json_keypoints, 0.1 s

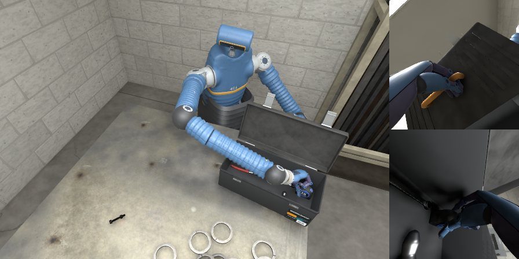R 925 -86 64, 45 35 -82, -22 94 28, 33, tips 15 6 144, 15 73 142, 6 35 80, -9 31 71. L 681 -94 225, 57 -82 -11, -6 9 -99, 0, tips 15 -42 143, 24 -49 141, 6 -39 138, -10 -46 137. Camera 1225 -786 1086, -63 28 -72, 41 91 -1
{"right": {"points": [870.8, -128.0, 162.8, 930.5, -110.8, 56.8, 918.8, -61.4, 71.4], "thumb": [15.5, 6.3, 143.6], "index": [15.1, 72.8, 142.2], "middle": [6.4, 35.3, 79.8], "ring": [-8.9, 31.5, 70.6]}, "left": {"points": [612.5, 3.3, 237.7, 680.1, -93.6, 214.8, 681.4, -95.4, 234.7], "thumb": [15.3, -42.4, 143.1], "index": [23.5, -48.6, 141.3], "middle": [5.6, -39.3, 138.0], "ring": [-10.0, -46.2, 137.3]}}

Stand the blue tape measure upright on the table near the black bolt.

{"right": {"points": [869.9, -126.8, 162.4, 929.3, -106.6, 57.7, 919.4, -64.9, 69.6], "thumb": [14.5, 10.3, 144.6], "index": [15.0, 68.8, 141.2], "middle": [6.5, 34.6, 80.1], "ring": [-8.8, 31.6, 70.4]}, "left": {"points": [613.4, 2.4, 235.8, 681.3, -94.5, 213.0, 682.5, -96.2, 232.9], "thumb": [7.4, -72.6, 133.6], "index": [16.8, -21.8, 126.5], "middle": [5.7, -35.8, 137.3], "ring": [-10.1, -44.7, 136.4]}}
